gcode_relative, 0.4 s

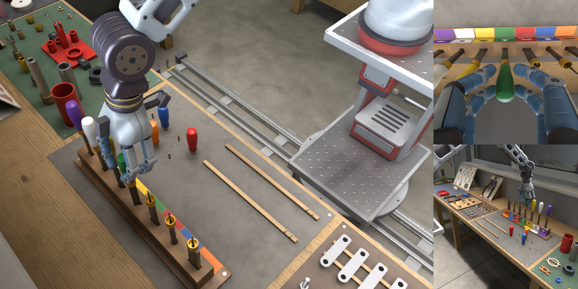R 914 -134 198, 18 0 -98, 0 100 0, 25, tips 19 -21 147, 18 19 147, -18 19 147, -18 -21 147. Camera 1086 286 786, -44 -45 -78, -72 69 0

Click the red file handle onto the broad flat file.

G91 G1 X0.0 Y0.0 Z3.6 A0.0 B0.0 C0.0 S24.2
M100 (thumb) -0.4 1.8 -0.2
M100 (ring) 0.0 1.2 -0.9
